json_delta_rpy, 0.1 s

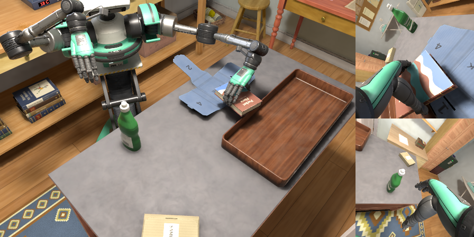R 474 -114 1272, 0 0 -100, 100 0 0, 96, tips 15 -12 123, 21 106 124, 4 106 125, -13 107 122, -28 104 102. L 582 463 1062, 21 6 -98, -27 96 0, 96, tips 15 18 120, 21 -113 119, 4 -111 122, -13 -111 119, -27 -102 103. Base. Camera 1410 -81 1967, -64 21 -74, 31 95 0

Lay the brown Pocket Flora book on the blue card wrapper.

{"base": {"forward": -19.2, "left": 14.3, "turn_left": 2.1}}
